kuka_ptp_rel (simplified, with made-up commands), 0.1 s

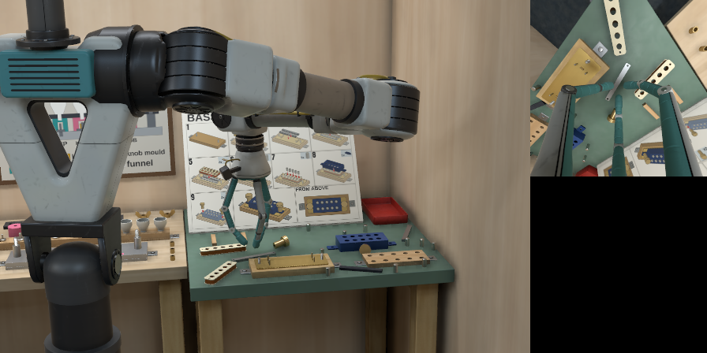R joints 66 53 -84 119 70 -85 36, 492 -210 41, 0 0 -100, 86 50 0, 22, tips 0 -17 199, 15 9 200, -15 9 199. Torso joints 440. Base. Camera -1154 -473 653, 95 13 -27, 13 -99 -3

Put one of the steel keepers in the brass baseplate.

PTP_REL {A1 -0.56, A2 -0.21, A3 -0.26, A4 -0.50, A5 -0.63, A6 0.54, A7 -0.13}
GRIP(22.2)
